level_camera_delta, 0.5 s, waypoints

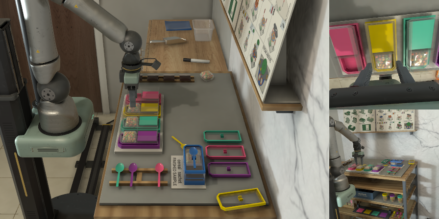R -116 718 1213, 0 100 0, -1 0 -100, 54. Base. Camera 799, 0 53 85, 100 0 0

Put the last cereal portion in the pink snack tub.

R539465539500493499500
